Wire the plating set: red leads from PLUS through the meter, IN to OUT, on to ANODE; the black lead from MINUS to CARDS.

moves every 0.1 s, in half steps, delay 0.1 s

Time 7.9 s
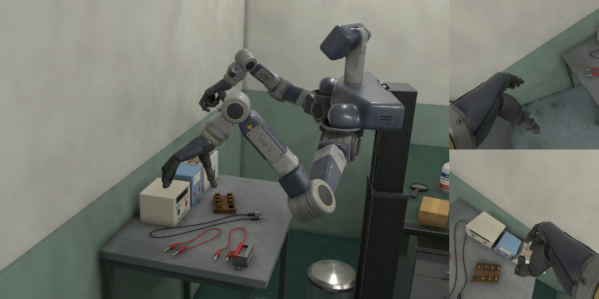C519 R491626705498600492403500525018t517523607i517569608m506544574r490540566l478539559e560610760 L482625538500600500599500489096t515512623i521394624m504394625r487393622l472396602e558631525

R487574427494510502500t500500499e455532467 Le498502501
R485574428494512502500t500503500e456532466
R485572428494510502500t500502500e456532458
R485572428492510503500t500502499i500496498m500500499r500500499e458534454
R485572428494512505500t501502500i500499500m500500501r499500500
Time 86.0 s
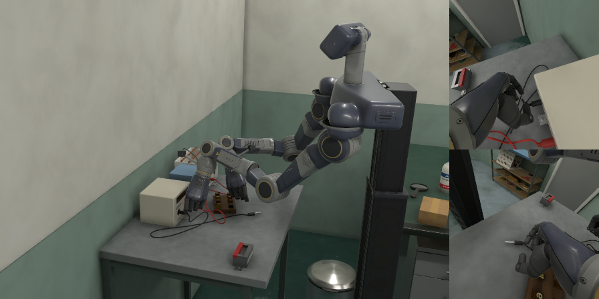C519 R526708691535594503509500400013t517527606i517566607m506543574r490540566l479539559e573669740 L470703660472593523516481597014t518474607i517433608m507457574r490460565l478461559e545667624

R501520462500478503500 L540476424491536504500
R502512476501486502500 L539476422491536504500t500499500
R502504489500492500500 L539476422491536504500
R502500496 L539476425492534506500
L539474425492534506500
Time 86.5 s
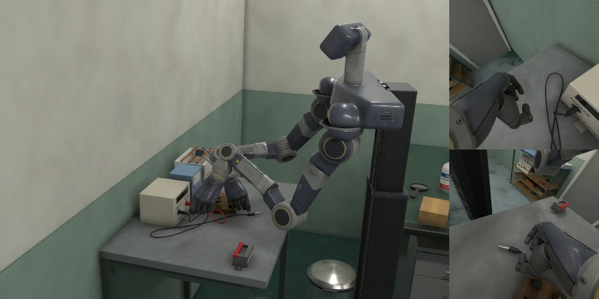C519 R525713682533594510529500404013t517527606i517566607m506543574r490540566l479539559e565668735 L480696639476594524547490587013t517472606i517433608m507457574r490460566l478461559e558682606

L537474424492536506500
R502500499 L537476426495534506500
L535478431495530506500
L527484449496524505500
L516490468498516504500
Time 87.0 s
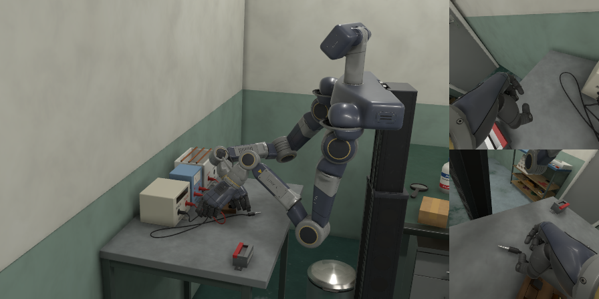C519 R525713682533594510528500404013t517527606i517566607m506543574r490540566l479539559e565668735 L490689619478594526573498568012t517472606i517433608m507457574r490460566l478461559e576688594

L508494484
hold
hold
hold
hold
L503500500
